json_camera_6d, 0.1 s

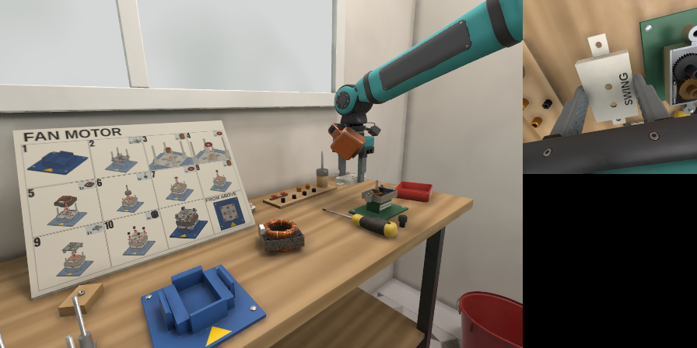R 274 8 724, 5 98 22, 56 15 -82, 53. Camera 262, -5 -97 -22
{"arm": {"position": [0.274, 0.008, 0.724], "rotation": [0.828, -0.163, 0.537, 0.559, 0.150, -0.816], "gripper": 0.053}}

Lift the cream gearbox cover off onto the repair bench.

{"arm": {"position": [0.275, 0.054, 0.737], "rotation": [0.827, -0.163, 0.538, 0.560, 0.156, -0.814], "gripper": 0.043}}
